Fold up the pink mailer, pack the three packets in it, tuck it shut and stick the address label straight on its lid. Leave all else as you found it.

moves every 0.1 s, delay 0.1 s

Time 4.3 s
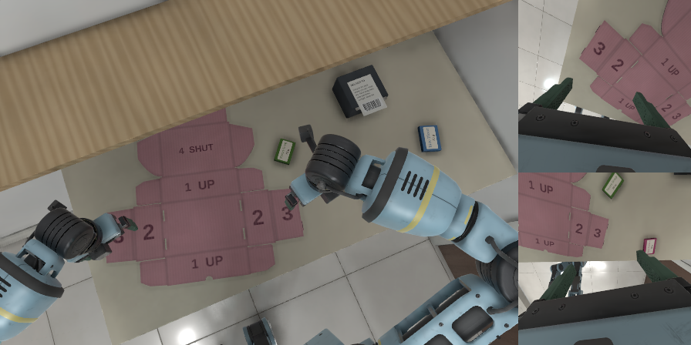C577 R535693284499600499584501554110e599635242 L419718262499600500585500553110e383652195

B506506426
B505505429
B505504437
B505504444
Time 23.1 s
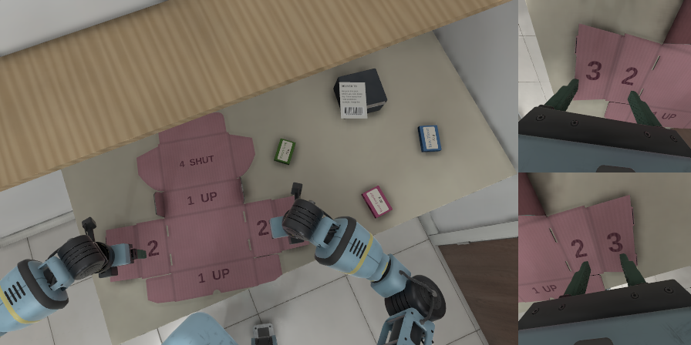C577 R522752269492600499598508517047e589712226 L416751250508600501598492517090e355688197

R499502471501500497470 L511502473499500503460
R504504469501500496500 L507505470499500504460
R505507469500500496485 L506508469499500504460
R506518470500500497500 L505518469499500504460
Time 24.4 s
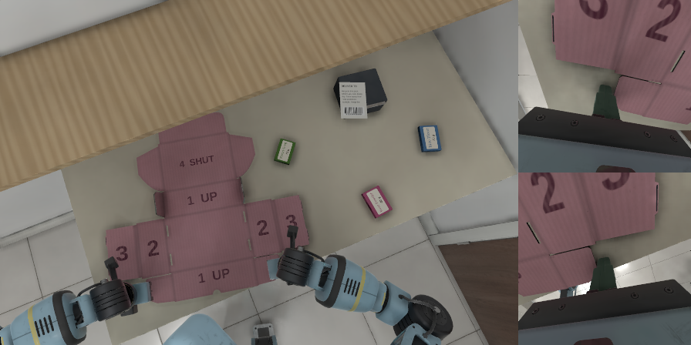C577 R524765246500600500599500517000e594717215 L422764228500600500599500517000e356695193

R486501497 L514502503
R491501499 L510501502
L510501502
hold
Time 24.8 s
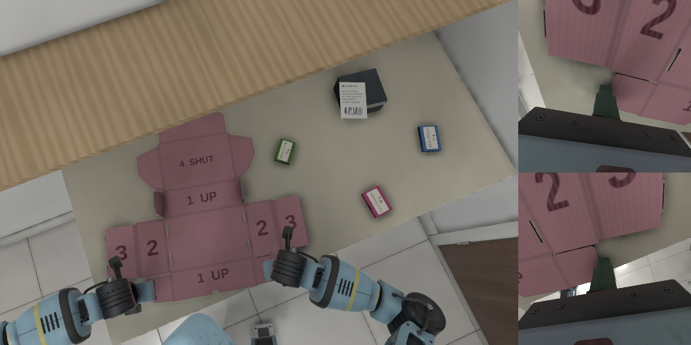C577 R522765245502600500599498516000e591719216 L424764228498600499598503518000e358696195

hold
R492499499 L510499503
R491497499 L510498504501502496500
R491494498500500503500 L510494504
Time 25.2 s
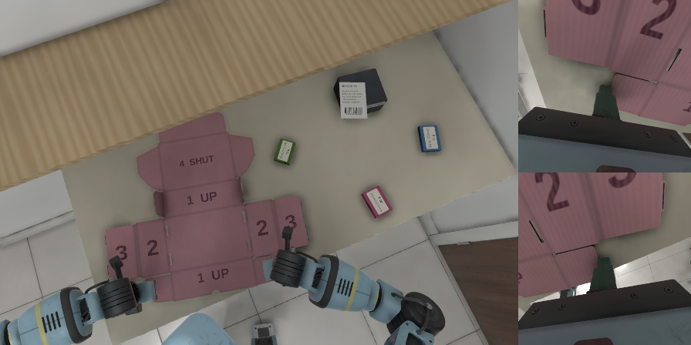C577 R522765246503600500599497516000e591719216 L424764228497600499598503518000e358696196

R490491497 L509491503
R489488497 L510488502
R489487497 L511487502
R489487498e496498507 L511486502
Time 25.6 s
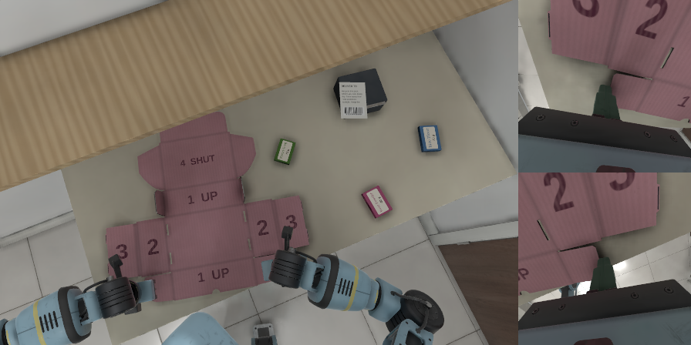C577 R521761245503600501599497516000e590718217 L425761229497600500599503517000e358695196

R487486498e497494511 L513485502
R486487497e497491514 L515486502
R487490497e498490514 L514489502500501497500
R496502499e506489507 L504502500
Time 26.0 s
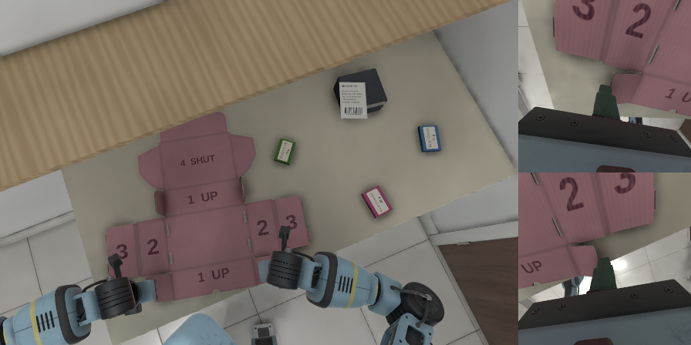C577 R518754245502600501599497516000e589714223 L428754230498600500599502517000e359693199

R505513501499499503500e514491496 L494513498
R510517502499499506500 L490517498501500494500
R509515501498499509500 L490515498502500491500
R506515501498500511500 L493515499502500489500
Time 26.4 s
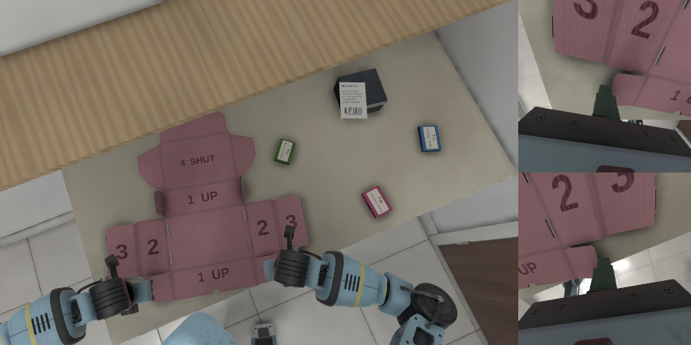C577 R522760245497600500599503516000e594711221 L425759229503600500599497517000e356693195

R502516501498500511500 L498516500502500489500
R496511499499500507500 L504511501501500493500
R491502499 L508502502500501498500
R487487498501497500500 L513487503500504500500
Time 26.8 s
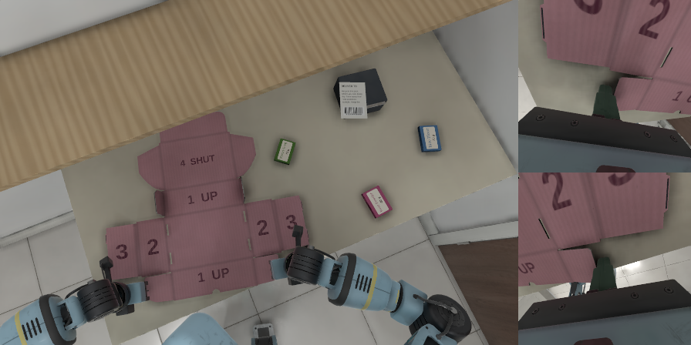C577 R521765245484599498597516516000e600710215 L425764229515599502597484516000e352694187

R484476498501492498500 L517476504501508501500
R479476497502482497500 L521476505502517503500e511493526
R477482498504473496500 L523482506502527505500e516493531
R477488498504468495500 L523488506502532506500e520495532
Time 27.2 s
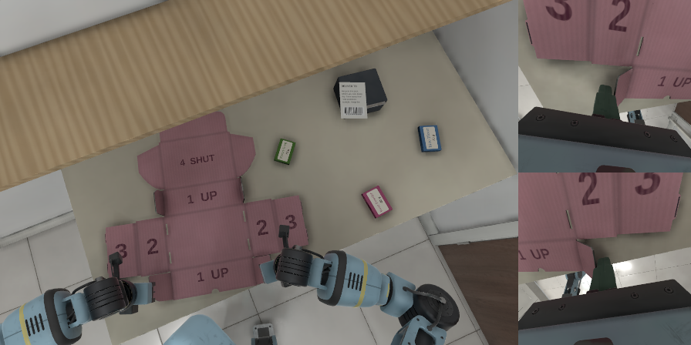C577 R515756245489599498593511534000e595711221 L431755230512599502599488498000e355692194

R480489500504467494500 L519488507501533506500e521493531
R482492499503467493500 L517492505500533507500
R481494500502467494500 L518494506501533506500
R480498500501467496500 L519497507501533503500
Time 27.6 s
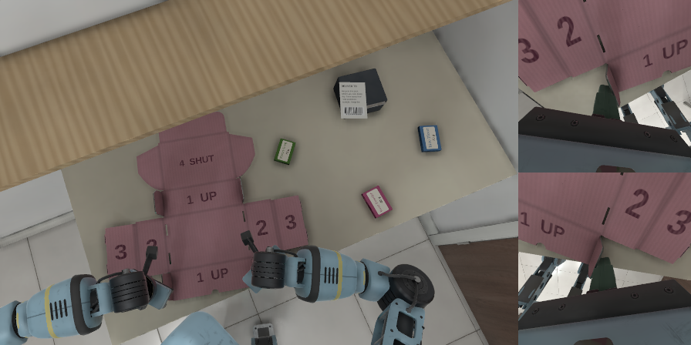C577 R506752245498600500566502575000e583711231 L439751233502600500587498450000e364690207

R480501499501467498500 L519501506500533501500
R479505498501467500500 L520505506500533500500
R479510499500467500500 L521510506500533500500e519498515
R480516499500467500500 L519516506500533500500e519500514
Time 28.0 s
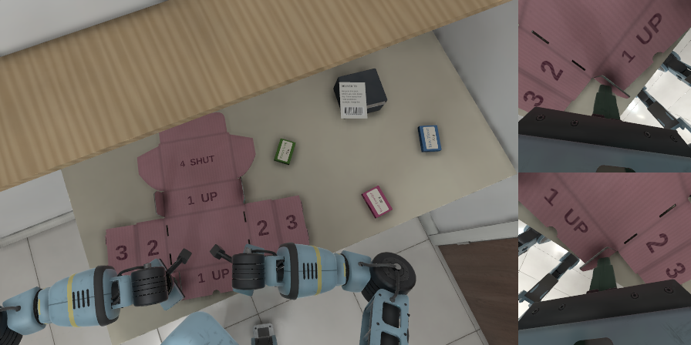C577 R497753244500600500523500597000e574709238 L447752236500600500553500415000e373689215

R482520499500469500500 L517520506500531500500e518503511
R488521499500479500500 L512522504500520500500
R492518500501490500500 L507518502500510499500
R496512499 L503512500
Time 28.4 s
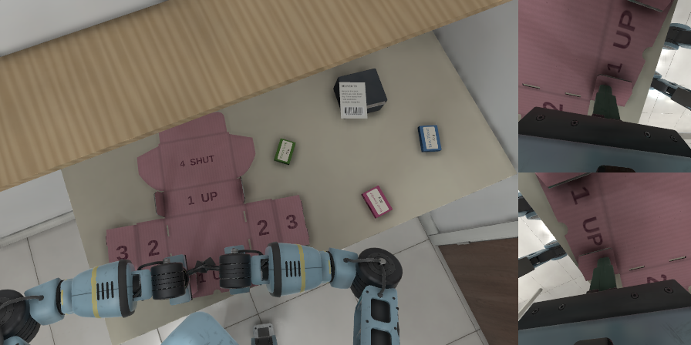C577 R491761244500600500485500599000e567709240 L454761238499600500518500402000e381690220

hold
hold
R499481500499500501521 L499497498500500500520
R497463502499501501540 L497492496500500500540
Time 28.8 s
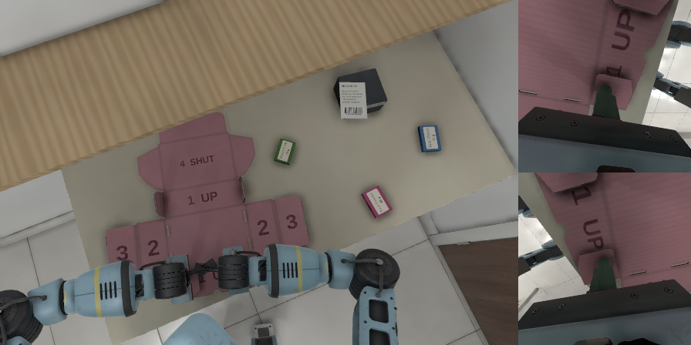C577 R490762244500600500483500599000e566710240 L454762238500600500516500401000e382691220

R491464510500501504540 L495489496
R483479516499500507540 L494489496500499500540
R474494524497500510535 L493490496500499500531
R468504529497500513540 L493491496500500500537
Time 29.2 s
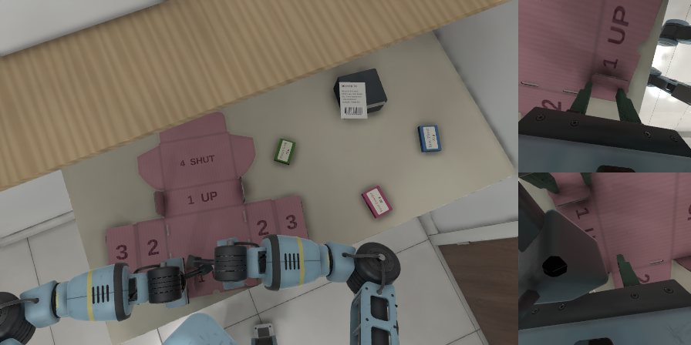C577 R483750251490599498484500599058e563706244 L452757236500600500516500401058e378689219

R465508532498499515527 L490494495
R465510531498499514524 L487498495500500500524
R464518526498500512500 L483508496
R465527519499500509500 L481516497
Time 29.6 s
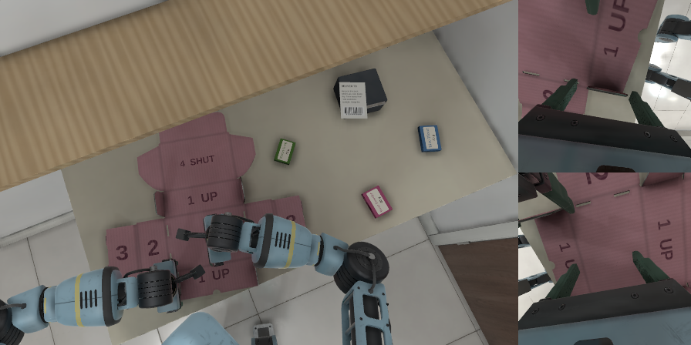C577 R468755264471595494483500599097e556709243 L446757234500600500516500401096e373688216

R476532510500500505500 L487513498
R489530503500500502500 L496504501
R497519500 L500500505
R500510500 L499498508
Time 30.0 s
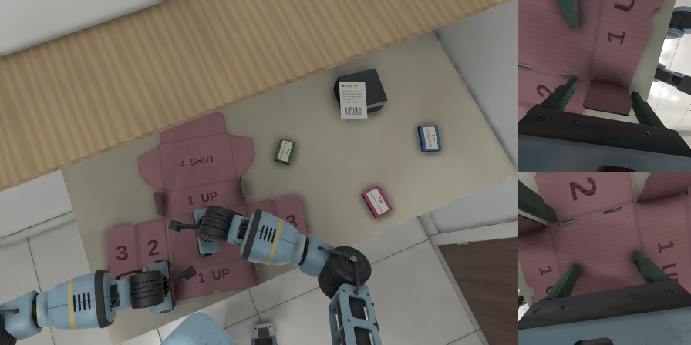C577 R462764267466594493483501599097e551712241 L443760234500600500516500401096e371689214

R500510500 L498490510
L497480512
L497476516e499483506
L497478518
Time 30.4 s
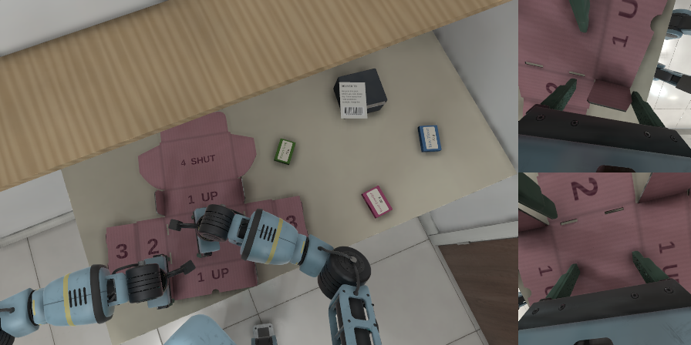C577 R461764267466594493483501599096e551712241 L442754237500600499516499401097e371687214

L496480522
L494483525
L494488528
L495491530
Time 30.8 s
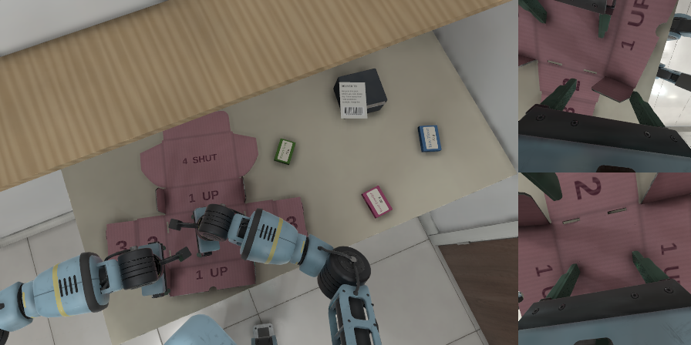C577 R461764267466594493483501599096e550712242 L441746246500600499516499401097e371680217

L494496530
L494500530
L493505529
L494509527
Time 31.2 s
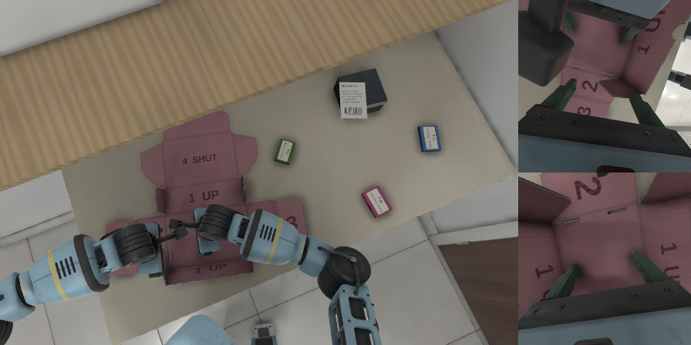C577 R461764267466594493483501599096e550712241 L439744258500600498516498401097e374679220

L496509517
L498507507
hold
hold
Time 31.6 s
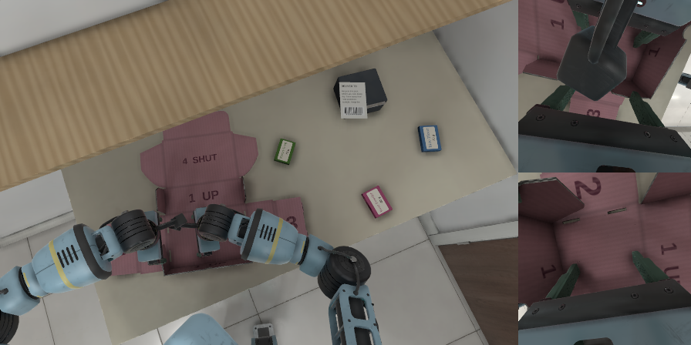C577 R461764267466594493483501599096e551712242 L438745262500600499516499401096e375679221

R508487497e512494504 L499505500
R516464494502500499485e520486508
R520449492503501497500e520480510
R522453484502501494478
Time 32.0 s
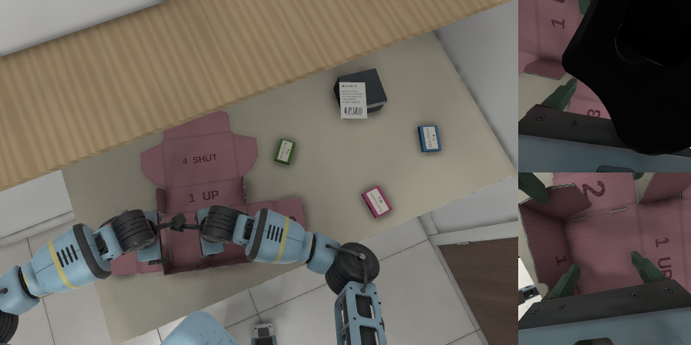C577 R466754265467594494483500599085e555710243 L438745262500600499516499401096e375679220

R521466470501500493500
R519481459501500494500
R515501458
R510517464499500498481
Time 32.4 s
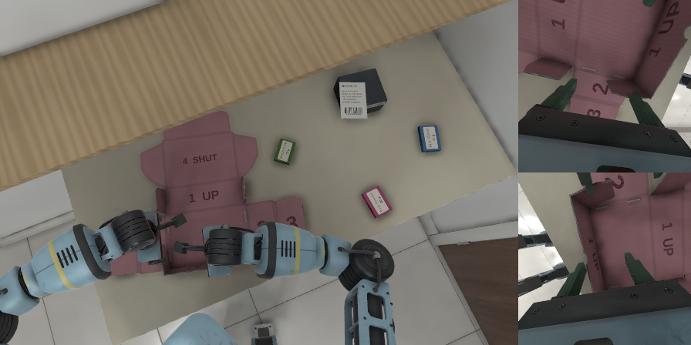C577 R474742250475597497484499599071e562706244 L438745262500600499516499401096e375679220

R505525480499500499500
R501524496500500500474
R499517504
R499509506500500500473
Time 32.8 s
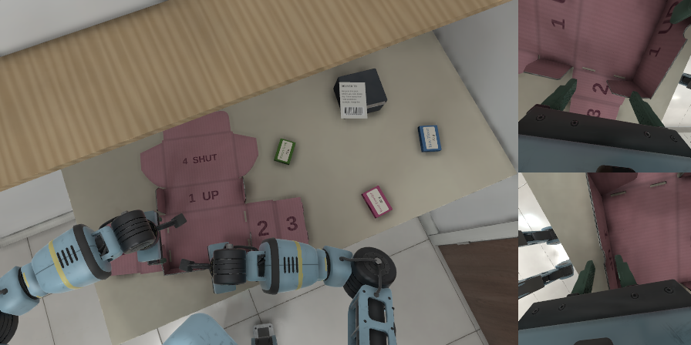C577 R475751245476597496484500599031e564710241 L438745262500600499516499401096e375679220

R498505506
R499504506500500500484
R499502505
hold
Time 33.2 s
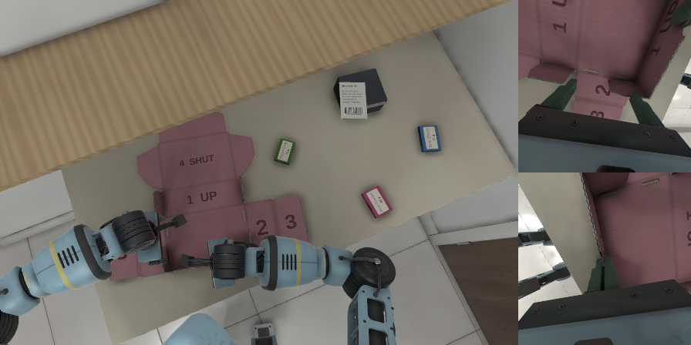C577 R475753247476597497484499599003e563710241 L438746262500600499516499401096e375679220

hold
hold
hold
R500505500 L497493517500499500500
R500507500 L494487535e512489511
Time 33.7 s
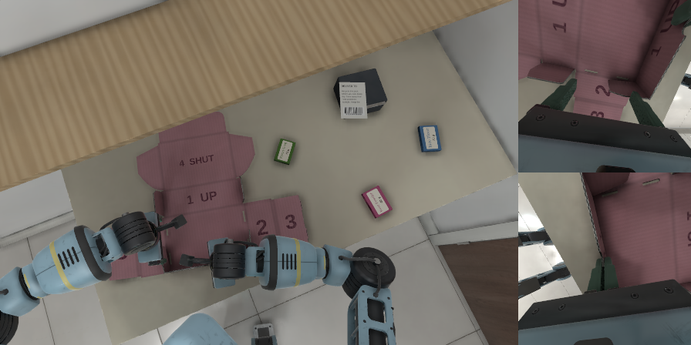C577 R475753247476597497484499599003e563710241 L438746263500600500516500401096e376679221

L492489547
L491499549
L492512543
L494526531
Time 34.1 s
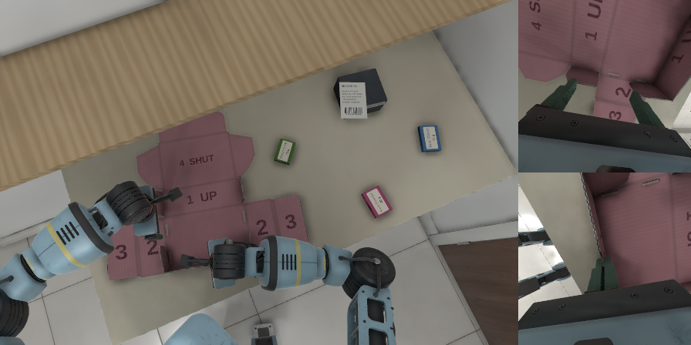C577 R475753247476597497484499599003e563710241 L435742280500600500517500401096e383677225

L497540514
L500547500e510521498
L501533492
L502509492
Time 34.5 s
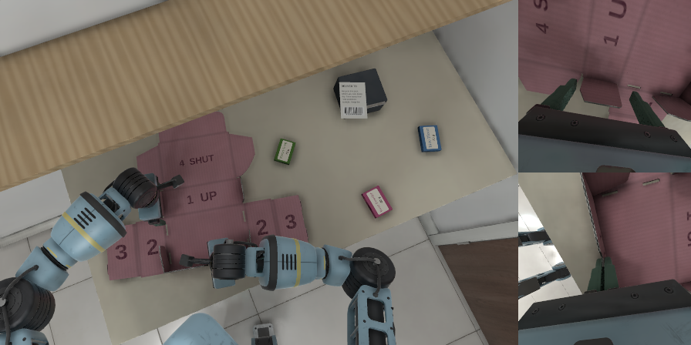C577 R475753247476597497484499599003e563710241 L434757287500600500517500401096e390684227

R500507501499500500500 L502490490
L502480487
L503476483
L504478479498500500497
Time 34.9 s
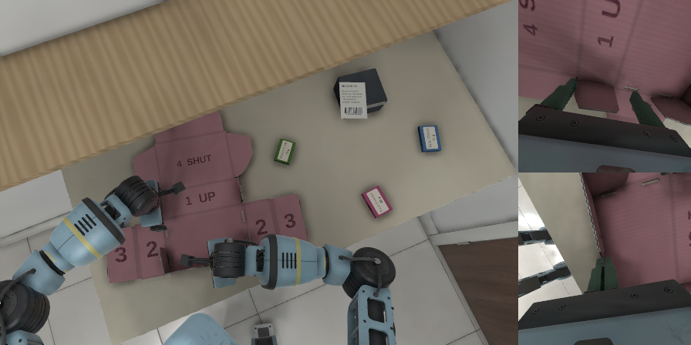C577 R475753247475597495482500598003e563710241 L434753283499600502517502402097e385682225

R500507502 L505481475
L506485471497500499492
L505488473e485492493
L505493472499500500493
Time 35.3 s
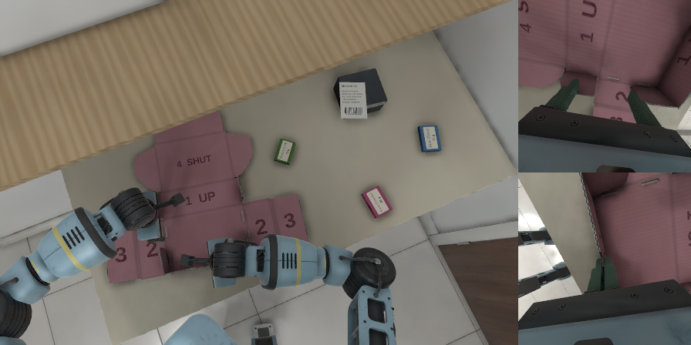C577 R475753247475597496482500598003e563710241 L436746274500600501517501401088e380679223

L505500472
L504506474
L503511484
L501513494
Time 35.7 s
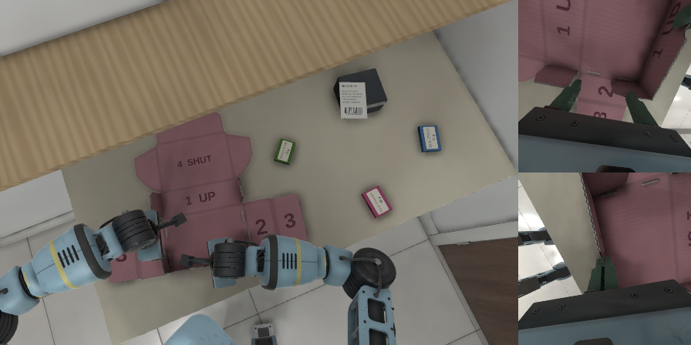C577 R475753247475597496482500598003e564710241 L438745262500600500517500401081e375679220

L500513497
hold
hold
hold
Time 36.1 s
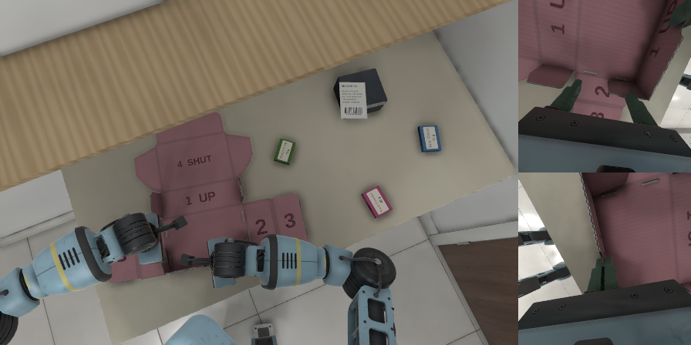C577 R475753247475597495482500598003e563710241 L438746261500600499517499401080e375679220

L495498509501499500516
L490486522501498500500
L488485542
L488494553e520493514
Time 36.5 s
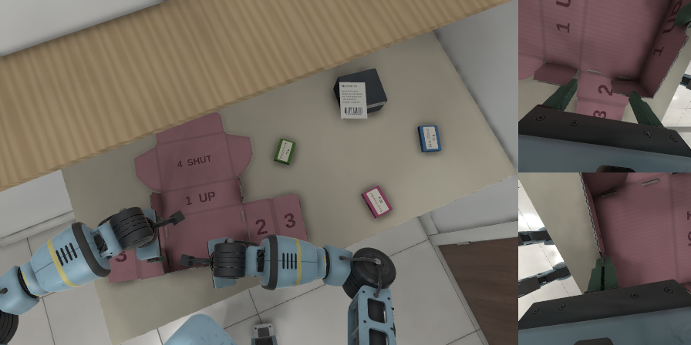C577 R475753247475597496482500598003e564710241 L436744265500600498519498402096e376678221

L490510551e525500515
L492522541
L496540520
L499548502
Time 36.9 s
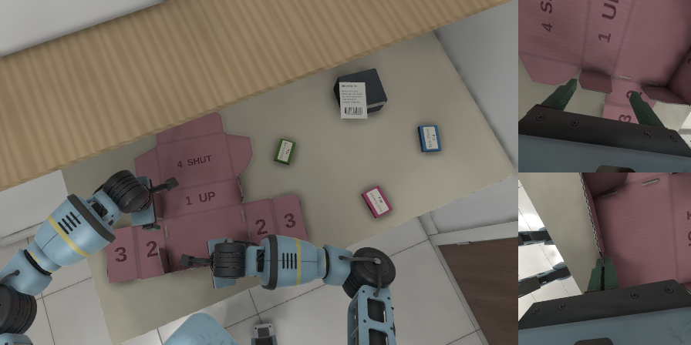C577 R475753247475597496482500598003e563711241 L432746285500600499519499402096e386679227

L501535493
L502511492
L502490491
L503480487
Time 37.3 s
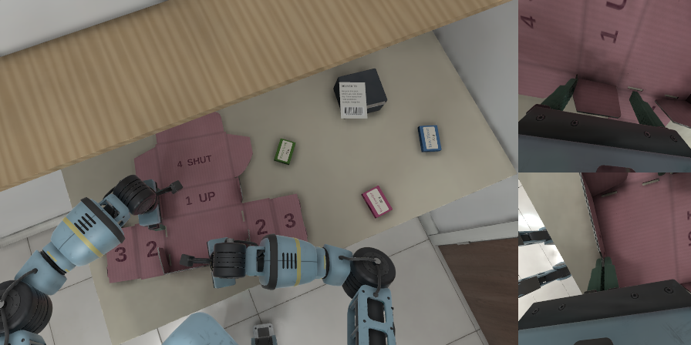C577 R475753247475597496482500598003e563711241 L432759285500600500519500402097e387685226

L504476483e486485497
L505478478499500500497
L505482474
L506487471497500500493
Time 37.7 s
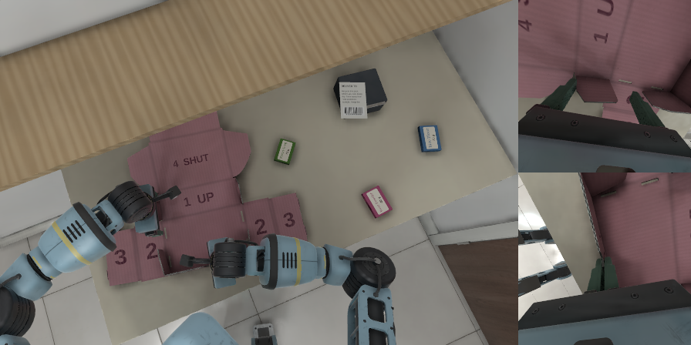C577 R475753247475597495481501598003e563710241 L434748278499600503519503402095e379679223

L506492469
L507497467497500499492
L506504467
L506510470
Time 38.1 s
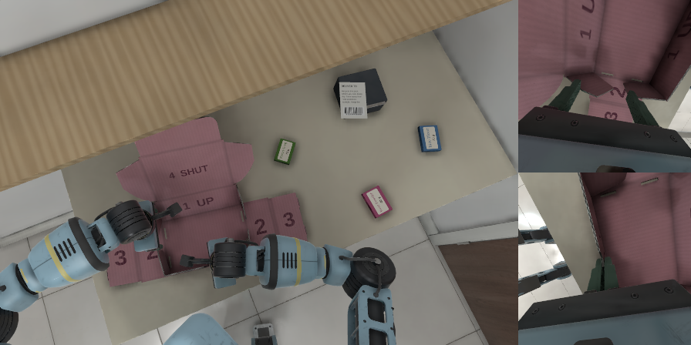C577 R475753247475597495481500598003e563711241 L436743266500600503519503402082e374678220

L504515480
L501518492
L499517498e502504500
hold
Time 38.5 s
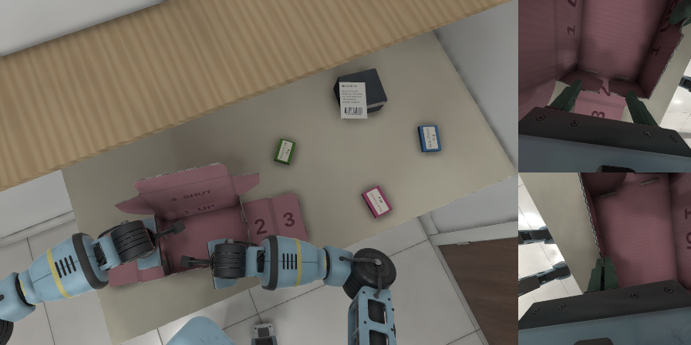C577 R475753247475597495481500598003e564710241 L438745259499600503519503402080e373679219

hold
hold
R500504504500503499510
R500501504500503499521
